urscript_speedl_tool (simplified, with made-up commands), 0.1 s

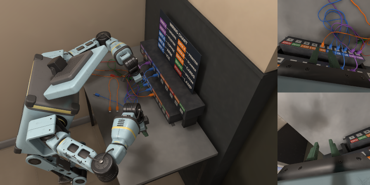R 49 1197 820, 34 94 5, -12 -1 99, 34. L 22 1213 1190, 29 95 11, -37 0 93, 30. Base. Camera 1388, 1 74 68, 100 -1 0

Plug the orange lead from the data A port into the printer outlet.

right: speedl(in_tool([0.000, 0.000, 0.000, 0.00, 0.00, 0.00]), a=5)
right: rq_move(176)
left: speedl(in_tool([0.000, 0.000, 0.000, 0.03, -0.01, 0.03]), a=5)
left: rq_move(185)
set_base([-0.233, -0.052, -0.02])
